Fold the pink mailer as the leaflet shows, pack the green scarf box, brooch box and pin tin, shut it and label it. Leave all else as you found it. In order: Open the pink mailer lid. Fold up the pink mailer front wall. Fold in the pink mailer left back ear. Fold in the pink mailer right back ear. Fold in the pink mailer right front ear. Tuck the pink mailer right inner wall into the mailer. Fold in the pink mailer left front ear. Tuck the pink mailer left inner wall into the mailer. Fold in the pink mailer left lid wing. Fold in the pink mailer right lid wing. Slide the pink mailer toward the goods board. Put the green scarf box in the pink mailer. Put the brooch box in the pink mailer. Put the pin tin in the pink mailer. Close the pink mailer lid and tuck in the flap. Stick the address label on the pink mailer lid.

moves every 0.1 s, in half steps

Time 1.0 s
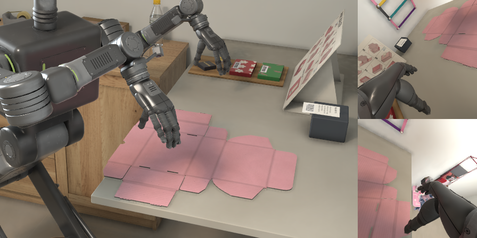C527 R495668555500600500575500434096t515488623i521606624m504606625r487607622l472604602e426625509 L535683706500600500425500567096t515512623i521394624m504394625r487393622l472396602e459681731

R499500499 L499498499
R499494499 L499494499
R499482499e497478505 L499482499e506494497
R499464499e492458509 L499466499e510482496
R499450499e488442511 L499452499e510470496
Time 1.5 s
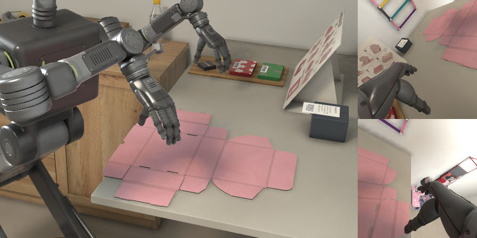C527 R495664555500600500575500434096t515488623i521606624m504606625r487607622l472604602e425621510 L535680706500600500425500567096t515512623i521394624m504394625r487393622l472396602e460680730

R497444500500500500500e488438511 L499444499500500500500e511460501
R499442499e489438512 L500438497e513458502
R500448497e491444511 L500446497e510460502
R502456496e494452508 L500454497e507464499
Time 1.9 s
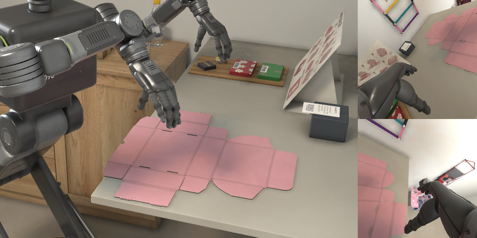C527 R494653555500600500575500434096t515488623i521606624m504606625r487607622l472604602e423609512 L535669706500600500425501567096t515512623i521394624m504394625r487393622l472396602e462672730

R500458497e494452508 L500456497e504462499
R500458497e495452507 L500454497e504460499
R499456496e495450507 L500452497e504460499
R500454494e495450507 L500450497e506460497
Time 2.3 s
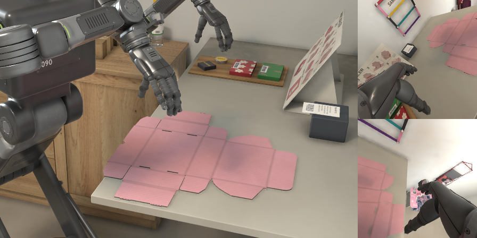C527 R494645555500600500575500434096t515488623i521606624m504606625r487607622l472604602e421600513 L535660706500600500425500566096t515512623i521394624m504394625r487393622l472396602e463664730

R502454496e497450505 L500452497e506460497
R500458497e497452505 L500456497e504462496
R500464497e498456504 L500462497e503466495
R500476497e500466503 L500474497e502476490
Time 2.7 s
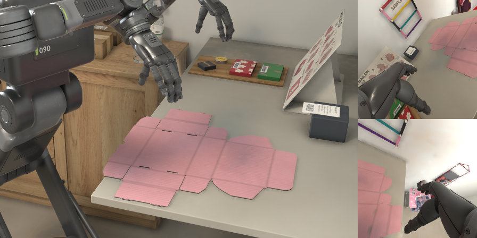C527 R495636555500600500575500434096t515488623i521606624m504606625r487607622l472604602e420590514 L535652706500600500425500566096t515512623i521394624m504394625r487393622l472396602e464657730

L499488496e502492493
Le502500496
hold
R499496499
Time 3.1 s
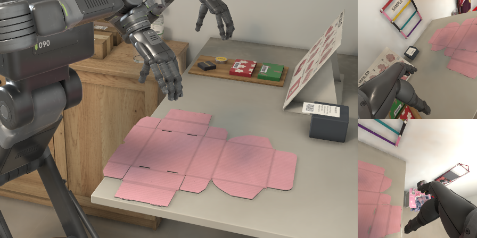C527 R495635555500600500575500434096t515488623i521606624m504606625r487607622l472604602e420589514 L535651706500600500425500567096t515512623i521394624m504394625r487393622l472396602e464656728

hold
hold
R499500499503500500500
R497502503506500500500
R495508510511502503500
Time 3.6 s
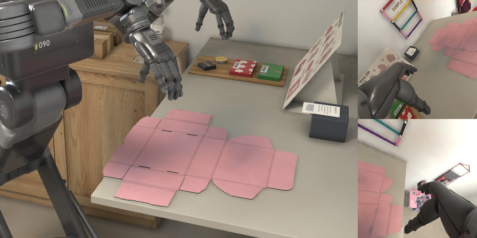C527 R495636555500600501575500434096t515488623i521606624m504606625r487607622l472604602e420589514 L535651706500600500425500567096t515512623i521394624m504394625r487393622l472396602e464656728

R493514517517502504500
R490520525525504504500e499512496
R487522533532504506500e497516494
R484522542541506509500e496520493
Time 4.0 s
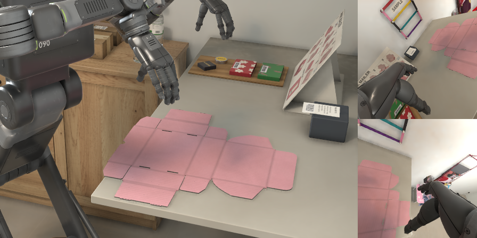C527 R493639561497599516573513433096t515488623i521606624m504606625r487607622l472604602e420591513 L535651706500600500425500567096t515512623i521394624m504394625r487393622l472396602e464656728

R482522551548508511500e498530491
R480520558555512513500e496536490
R477514564559514515500e493534490
R476508569565518519500e493540490
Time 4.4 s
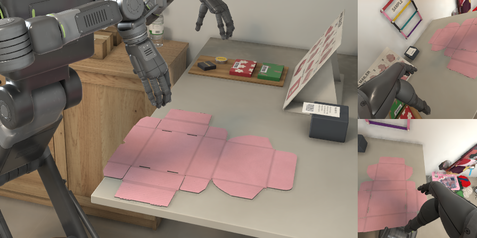C527 R489643572492589545567538437096t515488623i521606624m504606625r487607622l472604602e418598511 L535651706500600500425500567096t515512623i521394624m504394625r487393622l472396602e464656728

R475496574571520522500e492546488
R476482575576524526500e491552490
R478470571580528530500e482552486
R482456564584530534500e481554488
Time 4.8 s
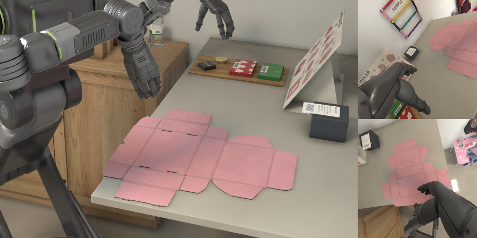C527 R484639590490550586547578459096t515488623i521606624m504606625r487607622l472604602e416607508 L535651706500600500425500567096t515512623i521394624m504394625r487393622l472396602e464656728

R487440555588532539500e481558490
R495430539591536545500e475566490
R503418521593538551500e471564491
R514412501596538556500e471564494
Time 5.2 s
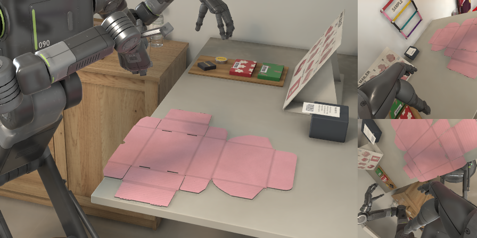C527 R483624600507492599516599507096t515488623i521606624m504606625r487607622l472604602e411619506 L535651706500600500425500567096t515512623i521394624m504394625r487393622l472396602e464656728

R527410476599538562500e472564498
R550406450605544567500e469566501
R573408429604550562500e476560506
R591420413596554554500e487550509
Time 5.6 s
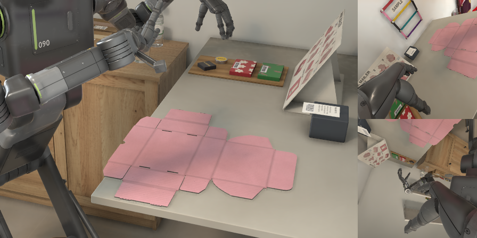C527 R494604591548444567489572568096t515488623i521606624m504606625r487607622l472604602e406630506 L535651706500600500425500567096t515512623i521394624m504394625r487393622l472396602e464655728

R595440399589554549500e494544511
R591460383588554550500
R582484370588552550500
R571508364589550552500
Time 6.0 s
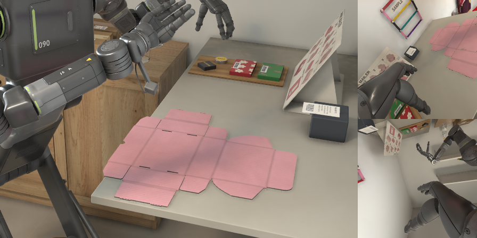C527 R511595571580442515500526597096t515488623i521606624m504606625r487607622l472604602e404638508 L535651706500600500425500567096t515512623i521394624m504394625r487393622l472396602e464656728

R559532362589548552500
R546556365589546552500
R530578371588544550500
R515596382588542550500
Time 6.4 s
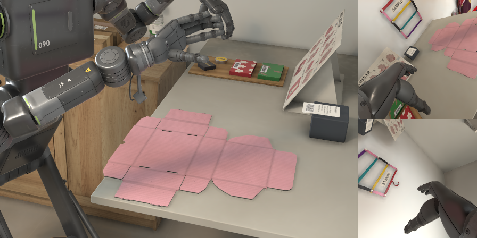C527 R523604543591481463532473591096t515488623i521606624m504606625r487607622l472604602e403645511 L535651706500600500425500567096t515512623i521394624m504394625r487393622l472396602e464656728

R500608395585542550500
R487616407584542549500
R471618411580544544500
R454612410576548540500
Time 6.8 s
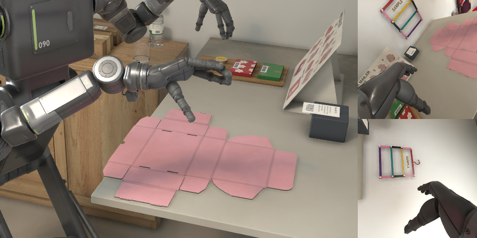C527 R521631520571544444570446546096t515488623i521606624m504606625r487607622l472604602e401652514 L535651706500600500425500567096t515512623i521394624m504394625r487393622l472396602e464656728

R438600410569550535500
R427594415565550533500e479532516
R419590425559550530500e479534519
R417586440555546529500e482532519
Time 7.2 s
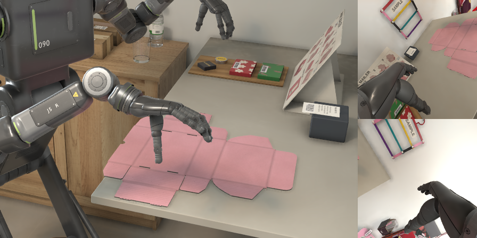C527 R506652505539580455589455496096t515488623i521606624m504606625r487607622l472604602e396659517 L535651706500600500425500567096t515512623i521394624m504394625r487393622l472396602e464656728

R418580453551544527500e482528516
R420574464547542525500e484524515
R422566473543538524500e484520515
R426560480538534522500e485518513
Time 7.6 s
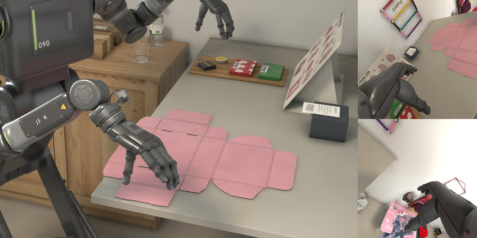C527 R489668498514596477588477459096t515488623i521606624m504606625r487607622l472604602e392664520 L535651706500600500425500567096t515512623i521394624m504394625r487393622l472396602e464656728

R431550486534530520500e487516512
R440542492529526517500e488514511
R448534496525524516500e491512508
R455528497520520514500e493510507
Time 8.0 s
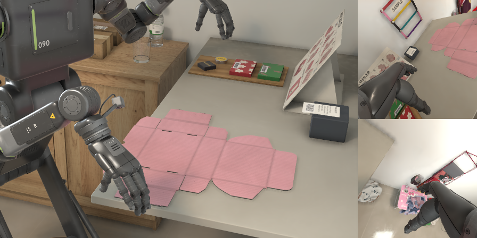C527 R476677498499600497580498440096t515488623i521606624m504606625r487607622l472604602e389667522 L535651706500600500425500567096t515512623i521394624m504394625r487393622l472396602e464656728

R466520498515514511500
R475514499512510508500
R485510498507506505500
L500498497
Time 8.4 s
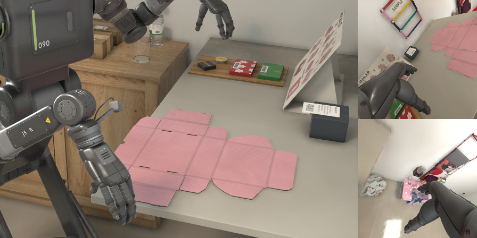C527 R471680498494600505575508435096t515488623i521606624m504606625r487607622l472604602e388668523 L535651706500600500425500567096t515512623i521394624m504394625r487393622l472396602e464656728

hold
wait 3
R499500496
hold
hold
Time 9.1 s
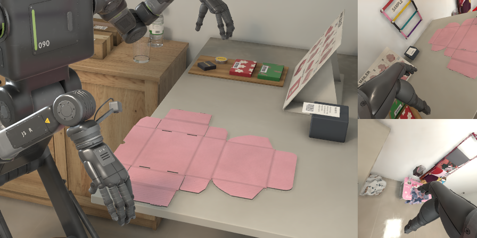C527 R471680498494600505575508434096t515488623i521606624m504606625r487607622l472604602e388668523 L535651706500600500425500567096t515512623i521394624m504394625r487393622l472396602e465656728

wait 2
L502502496
L503510492500498503500
L506522486498496507500e506512489
L510532478495494510500e510520481
